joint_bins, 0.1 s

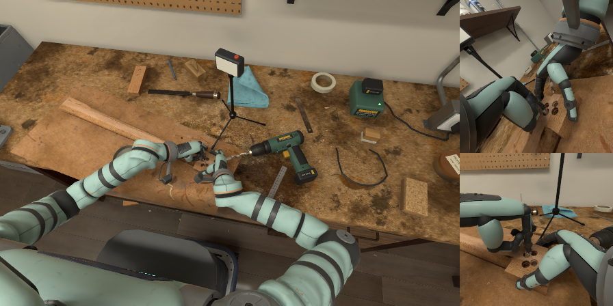R joints 37 45 -66 119 17 -61 139, 423 -40 26, 16 69 -71, 97 -23 0, 68, tips 12 -2 105, 17 78 106, 3 78 105. L joints 27 21 -40 109 47 -64 29, 433 -28 46, 15 -31 -94, -66 67 -33, 0, tips 18 -37 68, 15 -39 104, 5 -37 63. Torso joints 334. Base. Camera 119 -211 750, 44 12 -89, 20 -98 -4

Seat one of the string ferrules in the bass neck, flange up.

128 128 128 128 128 128 128 166 128 128 128 128 128 128 128 128 128 127 129 128 129 128 128 128 0 128 128 128 128 128 128 128 128 128 128 128 128 128
